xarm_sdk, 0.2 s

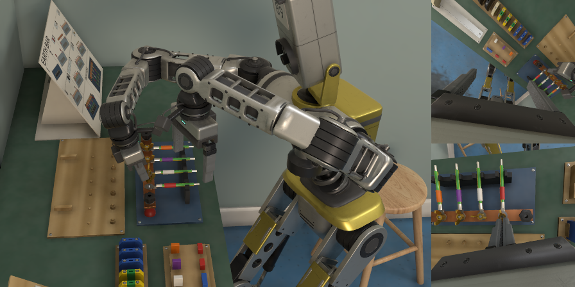R 388 -214 89, -31 7 -95, 26 97 -2, 3. L 402 45 311, 0 0 -100, 0 -100 0, 110. Base. Camera 986 986 1152, -46 -67 -58, -84 54 4
right.set_servo_cartesian([387.9, -214.5, 89.3, -179.0, -18.4, 164.7])
right.set_gripper_position(22)
left.set_servo_cartesian([401.5, 45.4, 311.5, 179.9, 0.0, 0.1])
left.set_gripper_position(850)
base.move(0.0, 0.0, 0.0)

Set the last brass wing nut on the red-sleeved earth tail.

right.set_servo_cartesian([387.7, -214.4, 88.9, -179.0, -17.0, 164.7])
right.set_gripper_position(3)
left.set_servo_cartesian([401.5, 45.4, 311.4, 179.9, 0.0, 0.1])
base.move(0.1, 0.0, 0.0)
